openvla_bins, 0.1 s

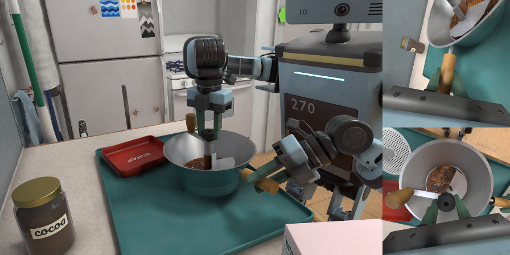R 48 15 718, 3 93 37, 82 19 -54, 38. L 144 123 586, -80 53 28, 59 62 51, 27. Base. Camera 439, -3 -93 -37

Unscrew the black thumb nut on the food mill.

129 128 128 127 94 115 1 128 128 128 128 128 128 1 128 128 128
